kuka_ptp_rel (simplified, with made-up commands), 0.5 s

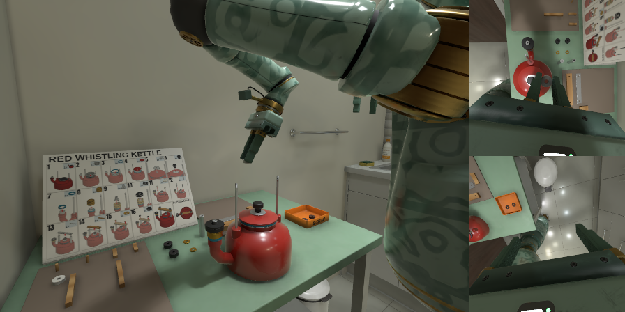R joints 163 51 -138 111 -87 108 -172, 381 -297 410, 3 0 -100, -1 -100 0, 110. L joints 123 40 -114 123 -128 121 110, 400 245 268, 11 43 -90, 97 -26 0, 22. Torso joints 392. Base. Camera -42 570 345, 83 -54 -13, -54 -84 0

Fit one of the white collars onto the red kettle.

R: PTP_REL {A1 -0.04, A2 -0.12, A3 0.09, A4 0.01, A5 0.07, A6 -0.03, A7 0.12}
L: PTP_REL {A1 -5.58, A2 -13.75, A3 6.43, A4 -2.00, A5 5.00, A6 3.55, A7 18.53}
L: GRIP(16.8)
